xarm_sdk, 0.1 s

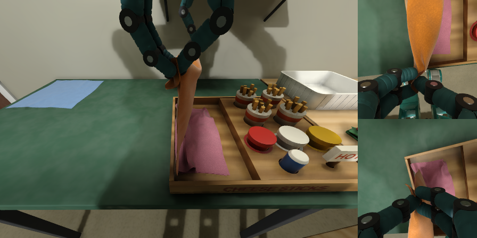R 541 -43 230, 3 17 -98, -17 -97 -17, 0, tips 0 -5 143, 12 6 146, -12 6 145. L 347 2 229, 0 0 -100, -17 -99 0, 0, tips 0 4 142, 12 -8 145, -12 -7 144. Base. Head 0 40. Camera 193 0 273, 76 0 -64, 0 -100 0
right.set_servo_cartesian([540.7, -42.7, 230.4, -170.0, -0.3, -10.1])
right.set_gripper_position(0)
right.move_thumb(0.0, -5.2, 143.3)
right.move_index(11.5, 5.6, 145.5)
right.move_middle(-11.5, 5.7, 145.3)
left.set_servo_cartesian([346.6, 1.9, 229.3, -179.8, -0.1, -9.8])
left.set_gripper_position(0)
left.move_thumb(0.0, 4.4, 142.3)
left.move_index(11.5, -7.8, 144.8)
left.move_middle(-11.5, -6.9, 144.5)
base.move(0.0, 0.0, 0.0)
head.move(0.1, 40.1)

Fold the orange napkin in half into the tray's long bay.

right.set_servo_cartesian([540.7, -43.2, 230.0, -170.0, -0.3, -10.1])
right.move_thumb(0.0, 6.7, 137.3)
right.move_index(11.5, -4.4, 141.1)
right.move_middle(-11.5, -5.1, 140.3)
left.set_servo_cartesian([346.6, 1.0, 228.9, -179.8, -0.1, -9.8])
left.move_thumb(0.0, -5.4, 137.3)
left.move_index(11.5, 1.6, 140.7)
left.move_middle(-11.5, 1.0, 141.2)
base.move(0.0, 0.2, 0.0)
head.move(0.0, 40.1)
